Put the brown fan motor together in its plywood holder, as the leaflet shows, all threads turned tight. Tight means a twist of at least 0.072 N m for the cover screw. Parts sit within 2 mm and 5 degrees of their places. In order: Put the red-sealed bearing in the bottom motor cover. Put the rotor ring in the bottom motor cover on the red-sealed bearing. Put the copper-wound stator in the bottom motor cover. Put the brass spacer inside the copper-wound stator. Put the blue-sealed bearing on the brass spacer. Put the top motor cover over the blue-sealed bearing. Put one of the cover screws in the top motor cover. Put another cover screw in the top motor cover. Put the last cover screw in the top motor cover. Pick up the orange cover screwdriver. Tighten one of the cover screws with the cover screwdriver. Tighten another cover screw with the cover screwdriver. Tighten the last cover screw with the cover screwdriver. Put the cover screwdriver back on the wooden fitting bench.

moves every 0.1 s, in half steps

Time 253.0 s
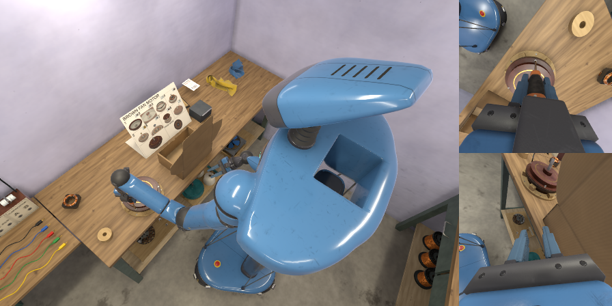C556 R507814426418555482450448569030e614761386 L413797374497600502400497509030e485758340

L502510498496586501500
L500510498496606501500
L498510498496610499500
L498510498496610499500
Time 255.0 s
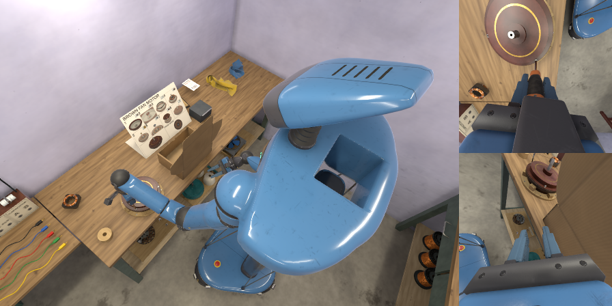C556 R507814426418555482450448569030e614761386 L413797374497600502562503421030e484758340

hold
L500512498498512500500
hold
hold
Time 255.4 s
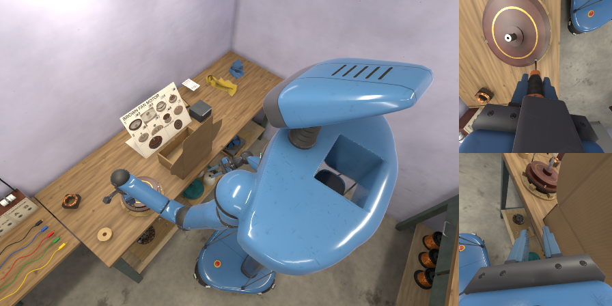C556 R507814426418555482450448569030e614761386 L413797374497600502558503418030e484758340

R517500485 L500510500500482500500
R536500470 L500504500500462498500
R545500468 L500488498500470500500
R540498469 L500472498
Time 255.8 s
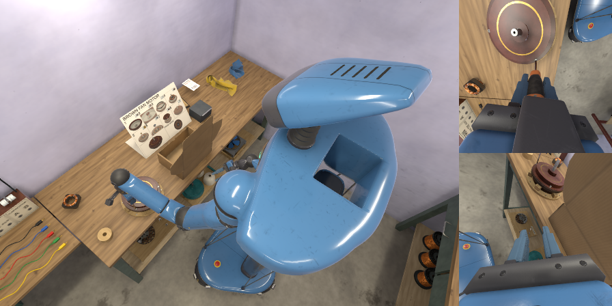C556 R515814420418555482450448569030e619757380 L413795374497600501572503431030e484758340

R526498480 L500470500
R509500494 L502478500
L500486502500496500500
L497492504500488498500
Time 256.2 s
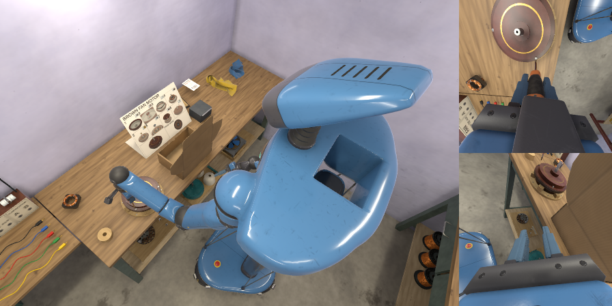C556 R517814418418555482450448569030e621755378 L413791374497600502574503433030e483757341

L495490505500466498500
L492484509502442498500
L485482515502420498500
L480484523502406498500
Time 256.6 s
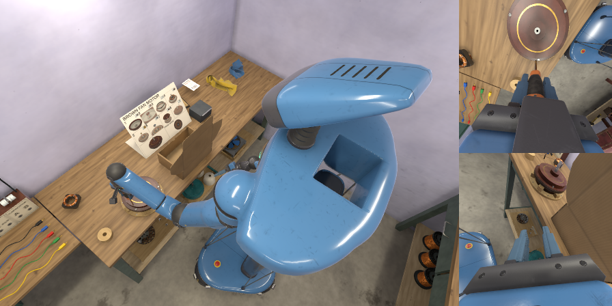C556 R517814418418555482450448569030e621755378 L410788377498600501597503476030e480755343

L476488528502400498500
L476490530502398498500
L476492528502396498500
L476494528502396498500
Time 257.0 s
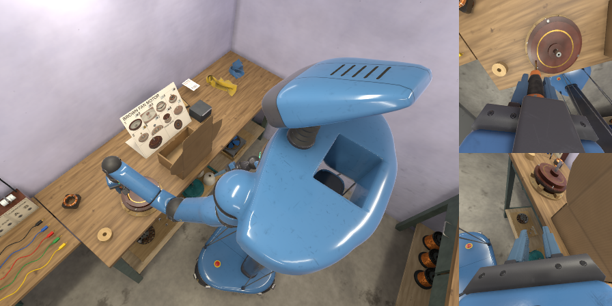C556 R517814418418555482450448569030e621755378 L405786383498600501586501551030e475750347

L476494528502398498500
L476494528502398498500
L478496530502396500500
L478496532502396500500
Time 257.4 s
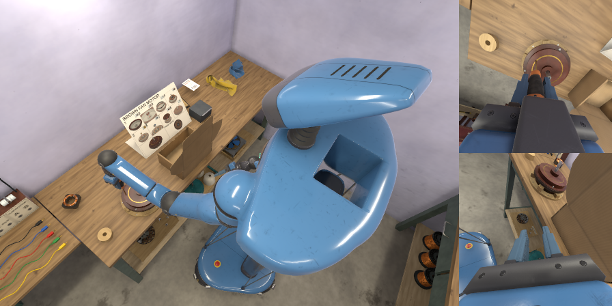C556 R517814418418555482450448569030e621755378 L400786390498600501524500597030e470745351

L480496531504398499500
L480496531504398499500
L482498531502396498500
L482498533502396498500
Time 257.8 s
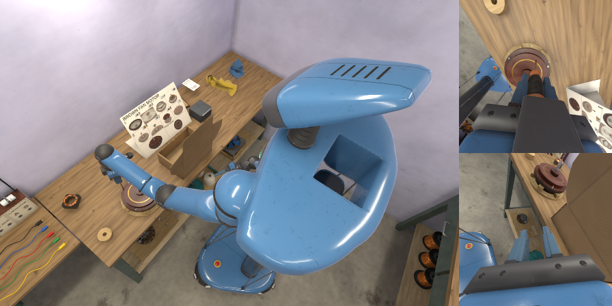C556 R517814418418555482450448569030e621755378 L395785397499600501449498586030e465739356

L483500536502398500500
L487502536502398500500
L493504535502398498500
L498506534502398498500
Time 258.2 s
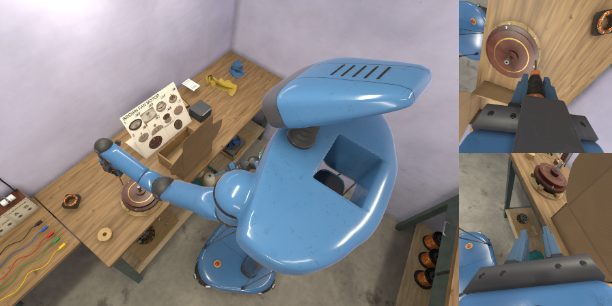C556 R517814418418555482450448569030e621755378 L393786405499600501403498525030e461732361

L504510533502400498500
L509512530502404500500
L512512525502416500500
L511510518502430500500
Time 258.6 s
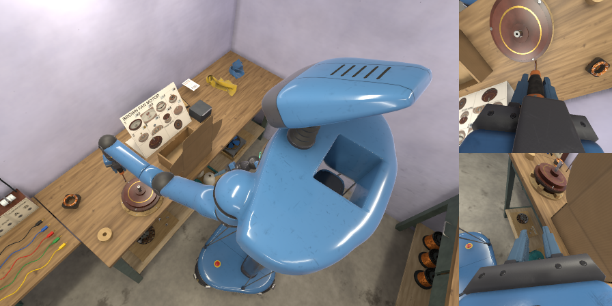C556 R517814418418555482450448569030e621755378 L394789411498600501409499459030e461729365

L510508512502444498500
L509506508500458498500
L505504505500478500500
L502500502
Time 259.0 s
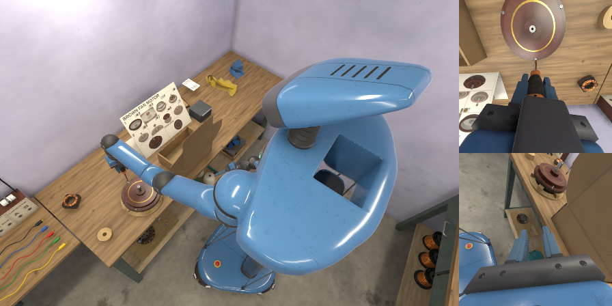C556 R517814418418555482450448569030e621755378 L396791413498600501423500437030e462729366

hold
hold
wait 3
L500510500500498500500
L502520502
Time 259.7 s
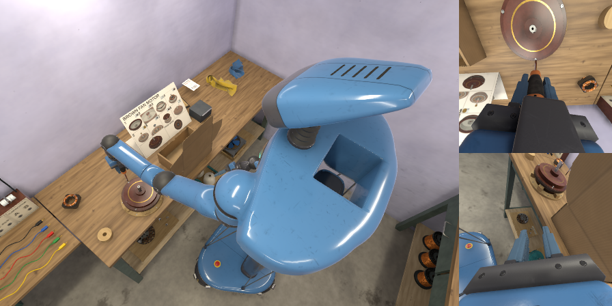C556 R517814418418555482450448569030e621755378 L396792413498600501423500436030e462729366

L502520502
L500514502
L500510500
L500510498500508500500
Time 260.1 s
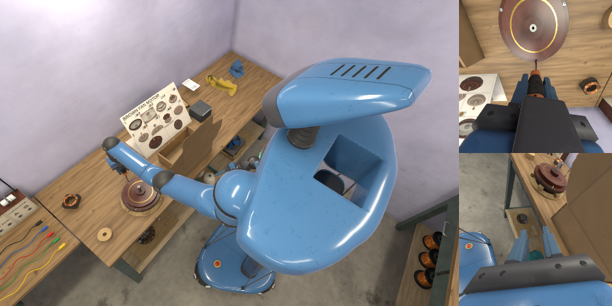C556 R517814418418555482450448569030e621755378 L396796413498600501422499437030e462728366

L500506498498548500500
L502504498498592500500
L502504498498612502500
L502504498498616502500
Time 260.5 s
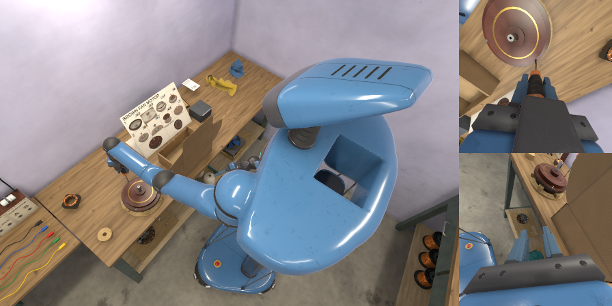C556 R517814418418555482450448569030e621755378 L396796413498600501400498500030e462728366

L500504498498616500500
L500502498498616500500
L500502498498616502500
L500502498498618502500
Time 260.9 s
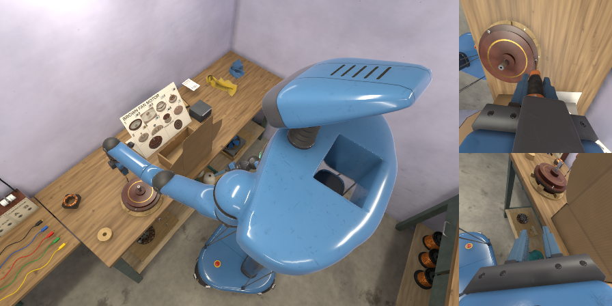C556 R517814418418555482450448569030e621755378 L396796413499600501437498578030e462728366

L500502498498618502500
L498502498498616502500
L498502498498616502500
L498502498498616502500
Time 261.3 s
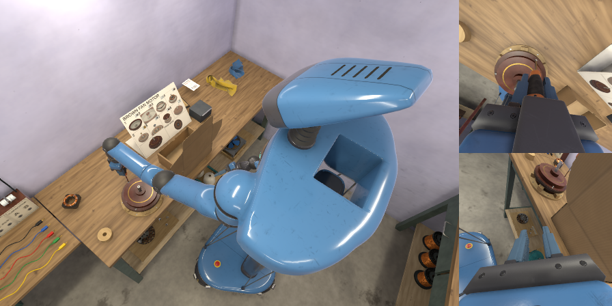C556 R517814418418555482450448569030e621755378 L396796412499600501520499598030e461728366

L498502500498616502500
L498502500498616502500
L498502500498616502500
L498502502498616502500
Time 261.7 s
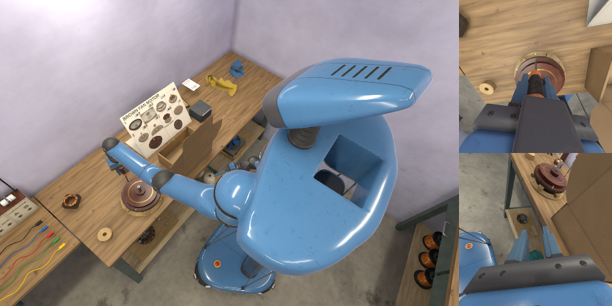C556 R517814418418555482450448569030e621755378 L396796412499600501589500546030e461727366

L498502502500616502500
L500502502500616502500
L500502502500616502500
L500502502500618502500
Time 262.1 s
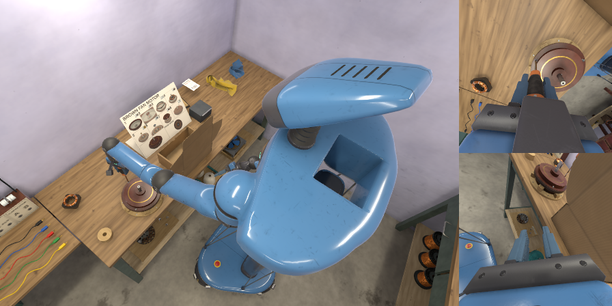C556 R517814418418555482450448569030e621755378 L395796413499600501592502461030e461727366

L500502502500616502500
L502502502498616502500
L502502502498616502500
L502502502498616500500
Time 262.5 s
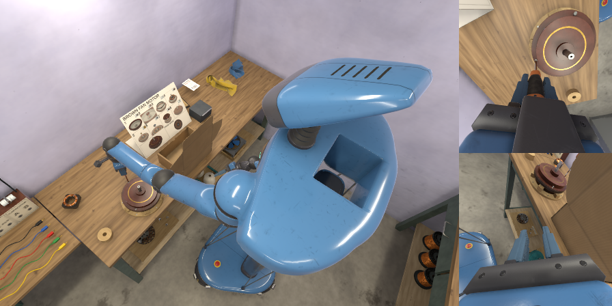C556 R517814418418555482450448569030e621755378 L395796413498600501528501404030e461727366

L502502502498616500500
L502502500500608500500
L502502500500568500500
hold
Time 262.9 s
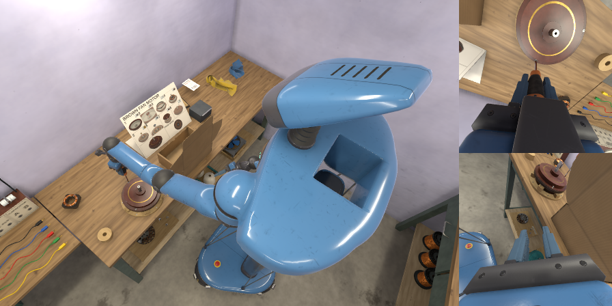C556 R517814418418555482450448569030e621755378 L396796413498600501466500406030e461727366

L502502500500504498500
hold
hold
L502494500500490498500
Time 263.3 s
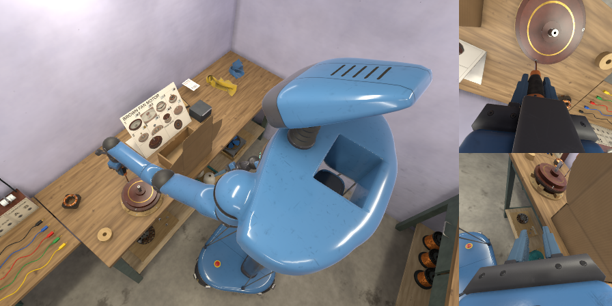C556 R517814418418555482450448569030e621755378 L395796413498600501466500406030e461727366

L502486500500474498500
L500486500502438498500
L498492500502404500500
L500498498500390498500
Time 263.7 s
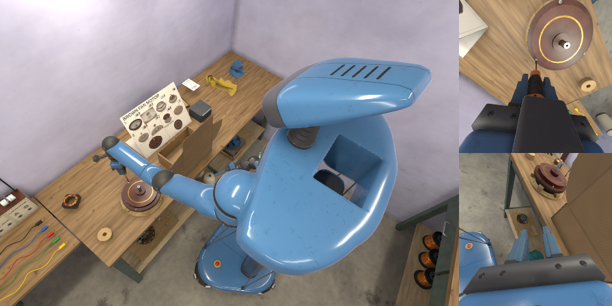C556 R517814418418555482450448569030e621755378 L395794413498600501519501402030e461727366

L500498498500388498500
L498498500502386498500
L498500500502384500500
L500500498500384498500
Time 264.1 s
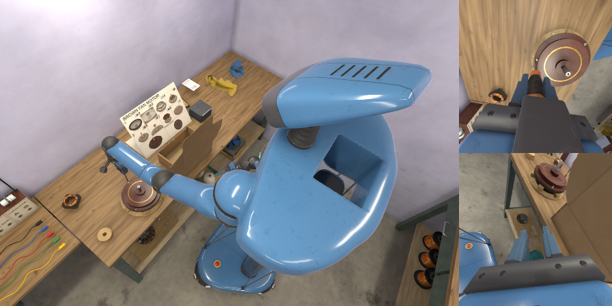C556 R517814418418555482450448569030e621755378 L395795413498600501588502452030e461727366

L502498498500386498500
L500498498502386498500
L502498498502386500500
L500498498502386498500
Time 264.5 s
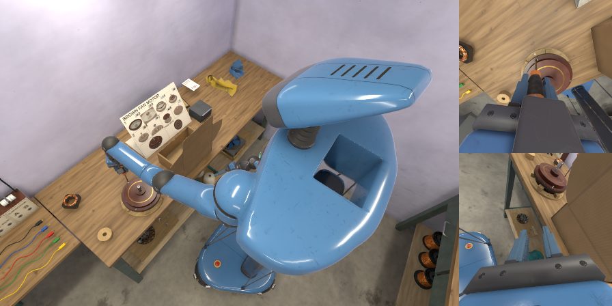C556 R517814418418555482450448569030e621755378 L395794413498600501593501536030e461728366

L502500500502386498500
L500500500500386498500
L502500498500386498500
L502498500502384498500
